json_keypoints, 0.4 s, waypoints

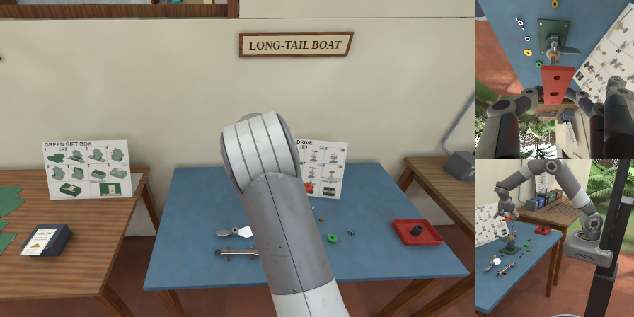R 644 -87 286, 7 -56 -83, 100 5 6, 36, tips 0 -32 176, 30 105 172, 0 28 178, -30 95 176. Base. Camera 26 154 927, 78 -2 -63, -3 -100 0
{"arm": {"points": [634.8, -20.0, 385.2, 615.6, -87.9, 284.2, 671.6, -85.3, 287.4], "thumb": [0.0, -31.6, 175.6], "index": [30.3, 105.2, 172.1], "middle": [0.0, 27.9, 177.9], "ring": [-30.3, 94.6, 176.3]}, "base": [0.0, 0.0, 0.000]}

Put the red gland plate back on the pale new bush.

{"arm": {"points": [638.8, -66.5, 374.1, 626.9, -134.4, 273.8, 668.5, -132.5, 276.2], "thumb": [0.0, -18.6, 171.8], "index": [30.3, 108.6, 169.8], "middle": [0.0, 7.1, 171.3], "ring": [-30.3, 94.4, 176.5]}, "base": [0.1, 0.0, 0.000]}
